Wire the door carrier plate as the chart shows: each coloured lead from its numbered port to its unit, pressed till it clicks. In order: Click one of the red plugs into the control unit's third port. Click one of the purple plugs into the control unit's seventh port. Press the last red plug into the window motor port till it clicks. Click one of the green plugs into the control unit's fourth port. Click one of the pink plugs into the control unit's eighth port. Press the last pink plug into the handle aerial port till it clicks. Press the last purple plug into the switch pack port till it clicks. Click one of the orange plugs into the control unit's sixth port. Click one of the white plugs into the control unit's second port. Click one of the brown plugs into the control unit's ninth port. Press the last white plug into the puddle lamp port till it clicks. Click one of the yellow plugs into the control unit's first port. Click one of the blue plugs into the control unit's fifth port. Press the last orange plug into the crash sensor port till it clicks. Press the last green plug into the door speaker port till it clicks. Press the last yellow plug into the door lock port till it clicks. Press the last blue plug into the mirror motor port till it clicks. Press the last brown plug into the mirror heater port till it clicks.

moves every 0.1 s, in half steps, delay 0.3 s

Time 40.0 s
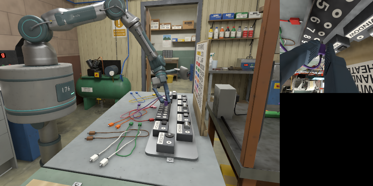C515 R537572465517578440598483506015e466449492

hold
hold
hold
hold
hold
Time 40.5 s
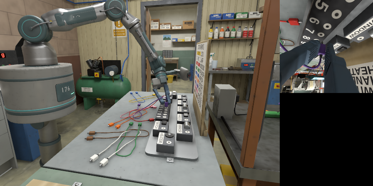C515 R537572465517578440598483506015e466449492

R494506495
R490516493
R492520494
R495518496
R497516498
R497516498501500498500
R498516499
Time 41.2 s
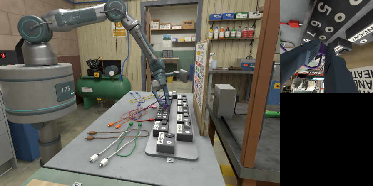C515 R536576464517578440598484506015e467452492

R497516500
R497514500
hold
R497512498
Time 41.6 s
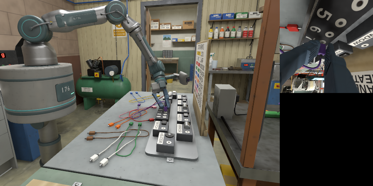C515 R536579464517578440598483506015e467455492

hold
R498496499500500500500
hold
hold
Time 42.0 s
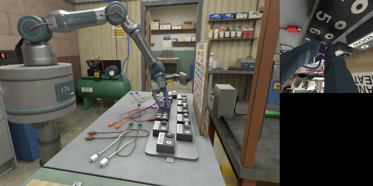C515 R536580464517578439598483506015e468455492

hold
R496496499
R496496499500500500500
hold
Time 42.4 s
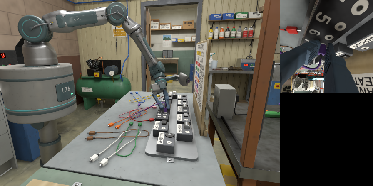C515 R536580464517578440598483505015e467455492

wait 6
R497496498500500500510
R497496498500500500505
hold
hold
hold
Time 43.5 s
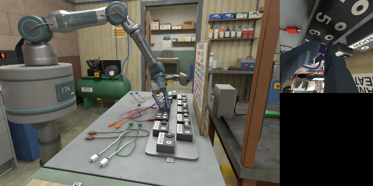C515 R536580464517578440598483506018e467455492

hold
hold
R497502498502500504500
R497500498500500510503
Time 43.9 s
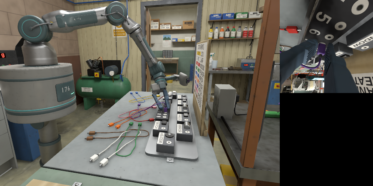C515 R536580464517578440598483506020e467455492

R495494496499500519500
R494488498499500522500
R496488499500500517500
R496492499500500510500
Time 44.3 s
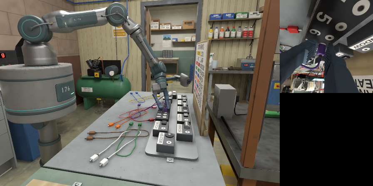C515 R536580464511579439599491506023e468457492

hold
R496496499
R496496499500500500477
hold
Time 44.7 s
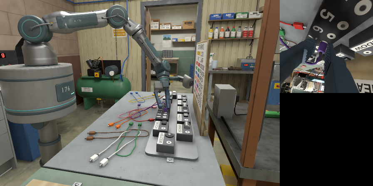C515 R536579464504580439600500506023e468459491

hold
hold
hold
hold
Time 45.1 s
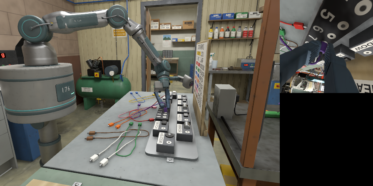C515 R535579464504580439600500506000e468459492

hold
hold
R498496496
R496496495
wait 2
R497498498500500500522
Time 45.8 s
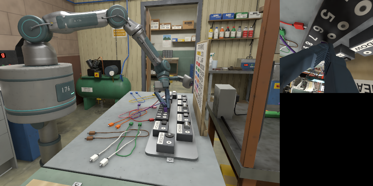C515 R535579464504579439600500506000e468458491

hold
hold
hold
hold
hold
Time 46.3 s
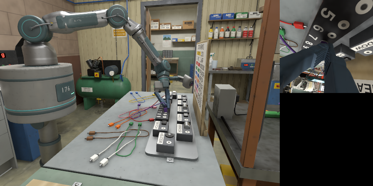C515 R536579464504579439600500506002e468458491

hold
hold
hold
R491498499500502500497
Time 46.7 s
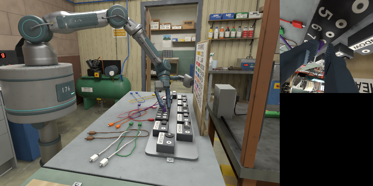C515 R536578464504579439600500506018e468458491

R492494501
R489492505
R489490505501500498510
R495490504501500498500
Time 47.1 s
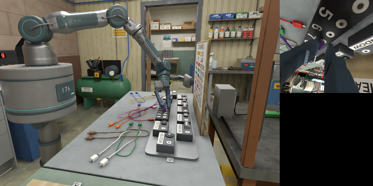C515 R536578464504579439600500506018e468458492

hold
hold
hold
hold
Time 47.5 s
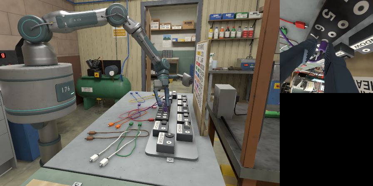C515 R535577465504579439600499506026e468457492

hold
R500500497
R499506494
R499510492502498501500
R499510492
R498508493
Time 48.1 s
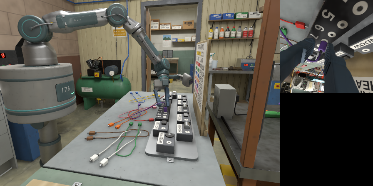C515 R535577465504579439600500506026e468458492

R496504495
hold
hold
hold
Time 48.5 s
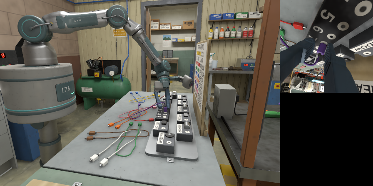C515 R535580464504580440600500507026e468459491

R498498499501500498473
hold
R497496498500500500500
hold
hold
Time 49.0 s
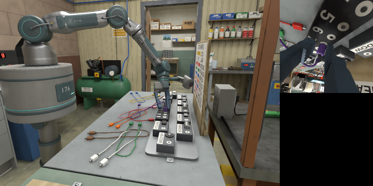C515 R536580464504580440600500507022e468459491

hold
R494500498
R494506495
R492512494
R492520494
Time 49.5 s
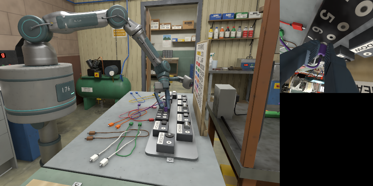C515 R536580464504580440600500507015e468459491

R492520494
hold
R492510494
R495498496
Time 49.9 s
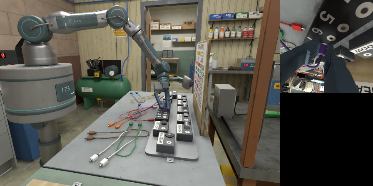C515 R536581464505580440600499507015e469460491

R494492498
hold
hold
hold
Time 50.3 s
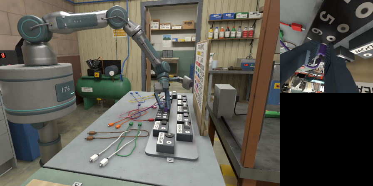C515 R536581464504580440600500507015e469459491

hold
hold
hold
hold
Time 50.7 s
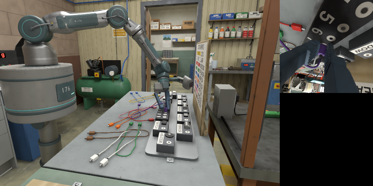C515 R536581464505580441600499507015e468459491

R497496498500500500500
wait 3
R498498499500500500500
hold
hold
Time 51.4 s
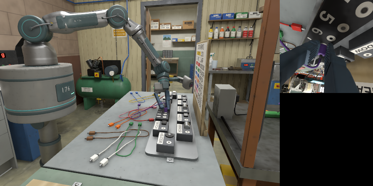C515 R536581464505581441600499507015e468459491

hold
R497498498500500500510
R497498498500500500506
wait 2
R497496500
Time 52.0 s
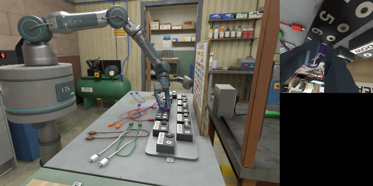C515 R536581464505580441600499507024e469459491

R495488504
R494476508
R493460520
R491448526504502498500
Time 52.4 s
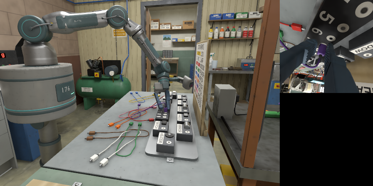C515 R536580464505580441600499507022e468459491

R484442525513506492500
R475446517528510486500
R466458500543516475500
R456470485556524467503
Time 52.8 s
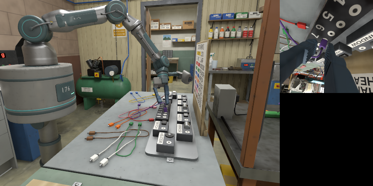C515 R534571469506583444600496505022e466448493

R452482477562532463500
R452490475564538463500
R452500475564544463500
R453504473563548462500
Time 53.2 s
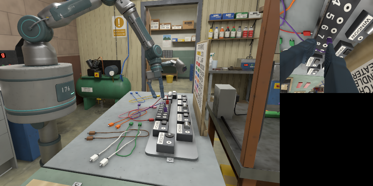C515 R526565468520595474596476484025e458426480

R450510473562550463500
R443518476562552463500
R447522474560554465500
R452528470556554467500
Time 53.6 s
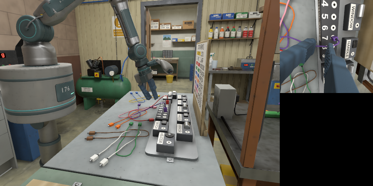C515 R517565462543590506575468442025e454419463

R457536471552552469500
R461542472547548470500
R474548478536538474500
R488548486523526482500
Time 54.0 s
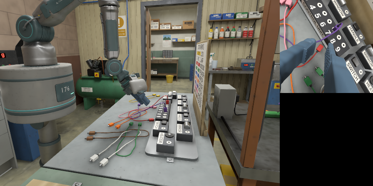C515 R507571456568571518539485409025e458431447

R499538494511514488500
R504524498
R502510501501502498500
hold
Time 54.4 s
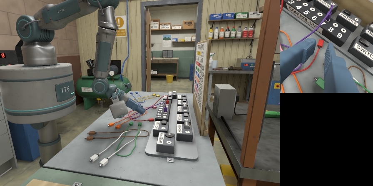C515 R504581453580558515518500402025e463450440

hold
hold
hold
hold
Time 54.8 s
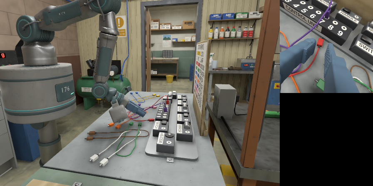C515 R505582453581557514517500401025e464452440

R500500503
hold
R499498504
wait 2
R500500500
R514508505
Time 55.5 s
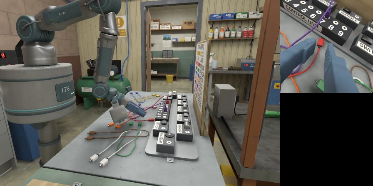C515 R505582453581557514517500401025e464452441

R526516512
R537522517499502502500
R537522517497504500500
R526520512
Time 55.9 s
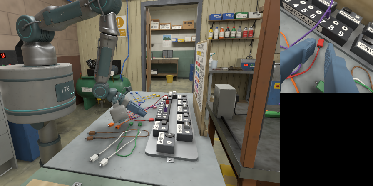C515 R507584454581557514517500401025e465454443

R515518503
R508516499
R508512499
R503506500
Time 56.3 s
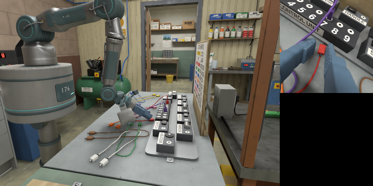C515 R514588457581557512515499401025e467458448

R500502500
R500502500
hold
hold
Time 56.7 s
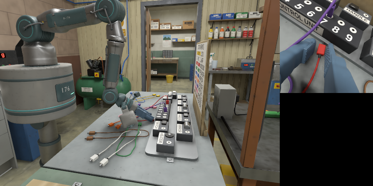C515 R515591457581557512515499401025e468460448

R500502500502500501475
hold
R500502500500500500500
hold
hold
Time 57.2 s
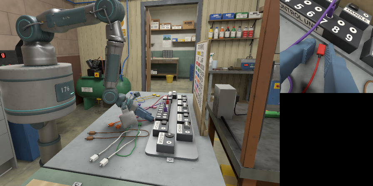C515 R515591457581557513515500401020e467460448

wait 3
R494492498
R488478499497498500500
R486454499491490499500
R486436502484480498500
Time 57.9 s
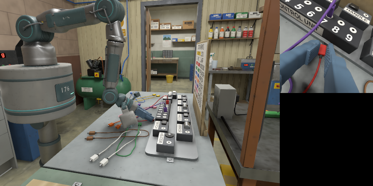C515 R515591456581557513515500401015e467460448

R499422504470464493500
R514416508457450491500
R526416512447440488500
R531420512442434485500
